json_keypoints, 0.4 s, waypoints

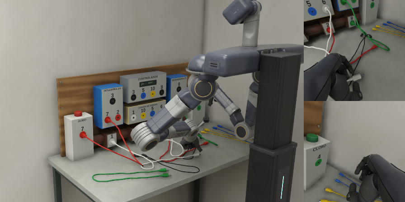R 511 -349 207, 40 -24 -89, 13 -94 31, 12, tips 17 28 106, 17 67 108, 6 43 74, -10 40 66, -21 39 59. L 341 -54 48, -12 -50 -86, -97 24 0, 12, tips 17 -27 106, 17 -66 108, 7 -43 74, -10 -40 66, -21 -39 60. Base. Camera -866 1221 769, 75 -61 -26, -63 -78 1
{"right": {"points": [463.1, -320.5, 313.7, 508.9, -334.0, 202.4, 513.1, -364.5, 212.6], "thumb": [16.9, 27.7, 106.2], "index": [17.4, 66.7, 107.6], "middle": [6.1, 43.5, 73.9], "ring": [-9.8, 40.0, 66.0], "little": [-21.2, 39.2, 59.2]}, "left": {"points": [355.3, 6.3, 151.2, 325.0, -49.8, 48.3, 356.5, -57.6, 48.4], "thumb": [17.3, -27.4, 106.1], "index": [17.3, -66.5, 107.8], "middle": [6.6, -43.1, 73.9], "ring": [-9.9, -40.1, 66.2], "little": [-21.1, -39.4, 59.6]}, "base": [0.0, 0.0, 0.000]}

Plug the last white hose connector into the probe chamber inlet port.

{"right": {"points": [463.2, -320.8, 313.6, 508.9, -334.2, 202.3, 513.2, -364.8, 212.5], "thumb": [17.0, 27.7, 106.2], "index": [17.3, 66.5, 107.5], "middle": [6.1, 43.7, 73.9], "ring": [-9.9, 39.9, 65.9], "little": [-21.0, 39.2, 59.2]}, "left": {"points": [370.0, -8.4, 112.4, 340.6, -61.9, 7.8, 372.5, -69.5, 7.9], "thumb": [17.4, -29.4, 106.1], "index": [17.2, -64.4, 107.8], "middle": [6.6, -43.1, 74.0], "little": [-20.8, -39.5, 59.8]}}
